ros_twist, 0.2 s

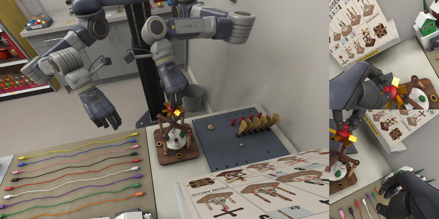R 513 -172 268, 0 0 -100, 86 51 0, 17, tips 15 31 124, 24 63 126, 6 63 125, -10 40 66, -21 39 60. L 503 45 295, -1 0 -100, -95 -30 1, 7, tips 15 -35 124, 24 -58 126, 6 -56 125, -10 -43 56, -22 -42 51. Base. Camera 883 -16 708, -65 5 -76, 19 98 -9

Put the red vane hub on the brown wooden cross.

right_twist: {linear: {x: 0.000, y: 0.000, z: 0.000}, angular: {x: 0.00, y: 0.00, z: 0.00}}
right_gripper: {position: 0.016}
right_thumb: {thumb_x: 0.000, thumb_y: 0.000, thumb_z: 0.000}
right_index: {index_x: 0.000, index_y: 0.000, index_z: 0.000}
right_middle: {middle_x: 0.000, middle_y: 0.000, middle_z: 0.000}
right_ring: {ring_x: 0.000, ring_y: 0.000, ring_z: 0.000}
right_little: {little_x: 0.000, little_y: 0.000, little_z: 0.000}
left_twist: {linear: {x: 0.003, y: -0.003, z: -0.017}, angular: {x: 0.03, y: 0.00, z: 0.10}}
left_gripper: {position: 0.000}
left_thumb: {thumb_x: 0.000, thumb_y: 0.000, thumb_z: 0.000}
left_index: {index_x: 0.000, index_y: 0.000, index_z: 0.000}
left_middle: {middle_x: 0.000, middle_y: 0.000, middle_z: 0.000}
left_ring: {ring_x: 0.000, ring_y: 0.000, ring_z: 0.000}
left_little: {little_x: 0.000, little_y: 0.000, little_z: 0.000}
cmd_vel: {linear: {x: 0.000, y: 0.000}, angular: {z: 0.00}}
